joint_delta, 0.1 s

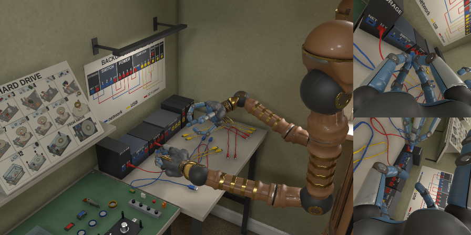R joints 31 -3 -21 110 64 -73 -30, 664 -95 183, 56 77 -30, 61 -14 78, 29, tips 0 -24 163, 145 0 159, 0 24 163, -146 0 157. L joints 55 -17 -45 106 52 -41 118, 701 99 117, 88 -42 -24, 26 -1 97, 1, tips 0 10 177, 11 0 178, 0 -11 178, -12 0 179. Torso joints 457. Base. Camera -10 1139 1011, 45 -74 -49, -85 -52 0

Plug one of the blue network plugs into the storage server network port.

R497503498542438484726499i503500497m500500500r500500500 L508501492501418555440499t500485491i477501484m500525483r526500482 B500500500
